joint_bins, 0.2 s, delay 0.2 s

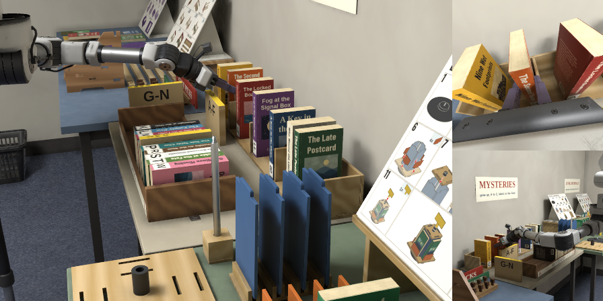R joints -81 82 95 107 137 36 -45, 861 213 126, 87 -2 -50, -3 -100 0, 28. Torso joints 619. Base. Camera 355 -1510 630, 25 89 -37, 96 -28 -2

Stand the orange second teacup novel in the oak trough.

130 146 123 129 100 135 134 39 128 128 128 128
